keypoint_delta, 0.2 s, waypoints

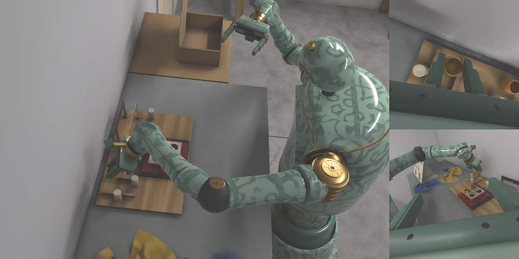R 206 908 1177, -52 12 -84, -85 1 53, 110. L -202 1134 798, -58 82 -4, -7 0 100, 30. Camera 1234, 4 75 65, 100 -6 0

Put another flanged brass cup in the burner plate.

R500500500 L519462517501499463499499522
